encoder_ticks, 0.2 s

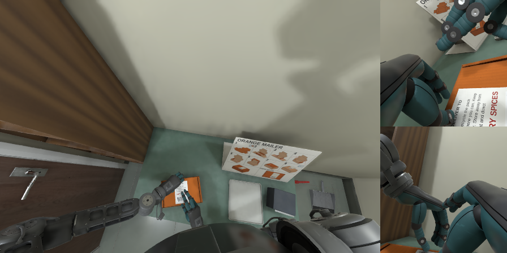R joints -18 17 -88 81 66 89 -40, 107 48 953, 78 38 -50, 60 -23 77, 96, tips 15 -10 123, 24 103 125, 6 104 125, -10 40 66. L joints 30 55 -107 119 136 26 -99, 197 57 910, 10 -25 -96, -49 83 -27, 19, tips 15 -30 124, 21 -64 125, 4 -65 125, -12 -65 122. Torso joints 574. Base. Head -12 69. Camera 215 -11 1712, 35 -8 -93, -21 -98 0
1839,2247,1049,2966,2797,3059,1593,96,15,-10,123,24,103,125,6,104,125,-10,40,66,2384,2673,835,3406,3593,2343,922,19,15,-30,124,21,-64,125,4,-65,125,-12,-65,122,574,0,0,2048,1911,2831

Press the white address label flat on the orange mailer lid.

1838,2247,1049,2968,2797,3060,1592,96,15,-10,123,24,104,125,6,104,125,-10,40,66,2370,2668,843,3391,3570,2339,937,33,13,-16,126,21,-64,126,4,-65,125,-12,-65,122,574,0,0,2048,1910,2831
